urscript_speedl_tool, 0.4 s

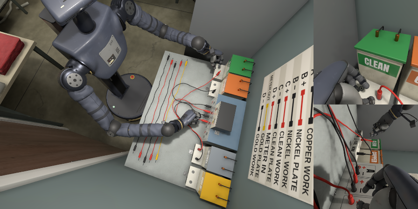R 203 882 141, 81 56 -16, 33 -21 92, 8, tips 15 30 124, 16 64 125, 6 43 72, -10 40 63, -21 39 58. L 345 877 485, 26 83 -50, -89 1 -45, 8, tips 15 -30 124, 15 -63 125, 7 -43 72, -10 -40 64, -21 -39 58. Base. Camera 975, -5 97 26, 100 5 0

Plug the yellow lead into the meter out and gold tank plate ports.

speedl(in_tool([-0.036, -0.088, -0.079, 0.48, -0.06, 0.25]), a=5) # right
rq_move(225) # right
set_thumb([0.001, 0.003, 0.002]) # right
set_index([0.000, 0.000, 0.000]) # right
set_middle([0.000, 0.000, 0.000]) # right
set_ring([0.000, 0.000, 0.006]) # right
set_little([0.000, 0.000, 0.000]) # right
speedl(in_tool([0.002, 0.089, -0.041, 0.04, -0.41, 0.24]), a=5) # left
rq_move(224) # left
set_thumb([0.000, 0.000, 0.000]) # left
set_index([0.000, 0.000, 0.000]) # left
set_middle([0.000, -0.002, 0.001]) # left
set_ring([0.000, 0.000, 0.003]) # left
set_little([0.000, 0.000, 0.000]) # left
set_base([-0.001, 0.000, 0.000])
